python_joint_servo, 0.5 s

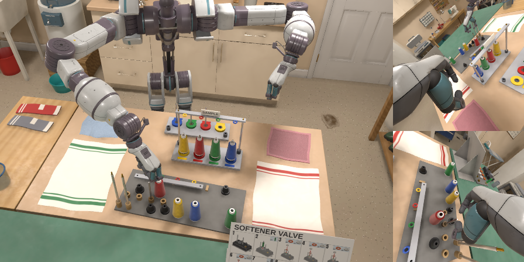R joints 112 37 -116 85 94 -43 7, 805 -142 179, -6 -13 -99, 76 64 -13, 14, tips 24 34 133, 26 82 135, 9 55 93. L joints 99 92 -78 116 105 -63 -17, 524 454 334, 0 0 -100, -77 64 0, 15, tips 24 -33 134, 26 -82 136, 8 -55 93. Torso joints 550. Base. Camera 1786 -71 1372, -71 9 -69, 12 99 1
right.servo_j([1.958, 0.646, -2.016, 1.484, 1.633, -0.751, 0.124])
right.gripper.move(0.014)
right.move_thumb(0.024, 0.034, 0.133)
right.move_index(0.026, 0.082, 0.135)
right.move_middle(0.009, 0.055, 0.093)
left.servo_j([1.724, 1.610, -1.363, 2.029, 1.825, -1.100, -0.301])
left.gripper.move(0.015)
left.move_thumb(0.024, -0.033, 0.134)
left.move_index(0.026, -0.082, 0.136)
left.move_middle(0.008, -0.055, 0.093)
torso.move(0.550)
base.move(0.000, 0.000, 0.000)

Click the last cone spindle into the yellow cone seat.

right.servo_j([1.928, 0.625, -2.021, 1.442, 1.612, -0.714, 0.122])
right.gripper.move(0.015)
left.servo_j([1.726, 1.610, -1.361, 2.028, 1.828, -1.100, -0.302])
left.move_thumb(0.024, -0.033, 0.133)
left.move_index(0.025, -0.082, 0.135)
